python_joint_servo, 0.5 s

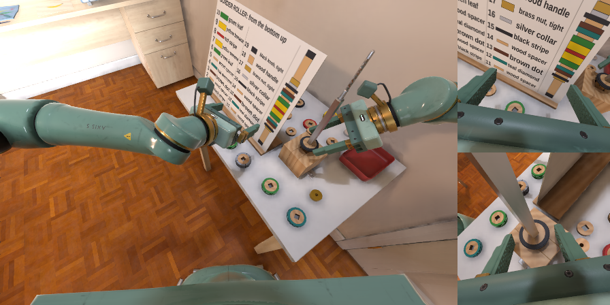R joints -40 108 35 115 -54 45 -86, 477 -248 810, 11 70 -71, 99 -16 0, 62. L joints 96 29 -100 124 30 -66 -83, 538 -38 843, 66 -59 -47, -66 -75 0, 110. Torso joints 168. Base. Camera 217 -3 1184, 53 -2 -85, -5 -100 0
right.servo_j([-0.703, 1.886, 0.603, 2.012, -0.939, 0.780, -1.506])
right.gripper.move(0.062)
left.servo_j([1.677, 0.513, -1.740, 2.170, 0.532, -1.151, -1.457])
left.gripper.move(0.110)
torso.move(0.168)
base.move(0.000, 0.000, 0.000)

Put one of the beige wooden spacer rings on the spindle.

right.servo_j([-0.366, 1.565, 0.598, 2.100, -1.428, 1.192, -1.198])
right.gripper.move(0.048)
left.servo_j([1.679, 0.512, -1.739, 2.169, 0.535, -1.152, -1.457])
torso.move(0.167)
